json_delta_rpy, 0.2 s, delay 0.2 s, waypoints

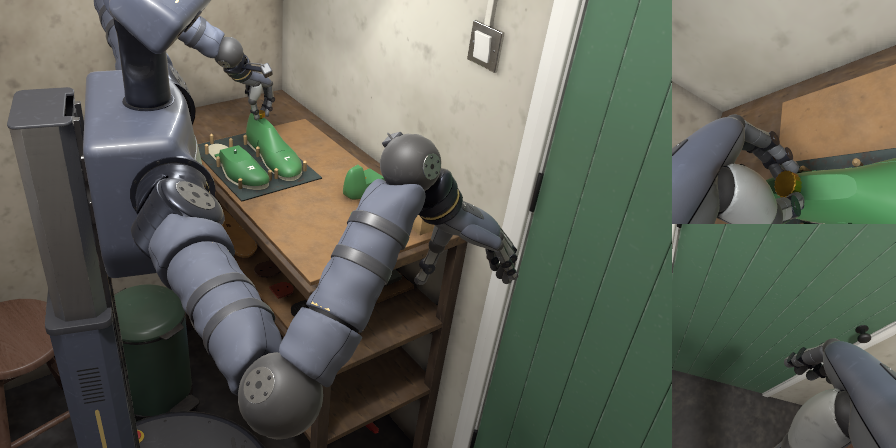R 448 -377 321, 0 0 -100, 100 0 0, 96, tips 15 -12 123, 21 106 124, 4 106 125, -13 107 122, -28 104 102. L 339 602 113, 0 0 -100, -74 -68 0, 18, tips 16 -30 124, 24 -62 125, 7 -64 125, -10 -43 56, -22 -42 51. Base. Camera 42 -1061 925, 25 78 -57, 96 -27 5

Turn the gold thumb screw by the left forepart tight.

{"right": {"position": {"x": 0.2, "y": -0.4, "z": -0.6}}, "left": {"position": {"x": 0.6, "y": -0.3, "z": 0.1}, "rotation": {"roll": 0.0, "pitch": 0.0, "yaw": -12.0}, "grip": 0.03, "thumb": {"thumb_x": 0.0, "thumb_y": -16.1, "thumb_z": -5.0}, "index": {"index_x": -1.6, "index_y": 8.0, "index_z": -2.4}, "middle": {"middle_x": -0.1, "middle_y": 7.3, "middle_z": -3.0}, "ring": {"ring_x": -0.1, "ring_y": -0.3, "ring_z": -0.1}, "little": {"little_x": 0.4, "little_y": 0.0, "little_z": -0.1}}, "base": {"forward": 0.2, "left": 0.0, "turn_left": -0.1}}
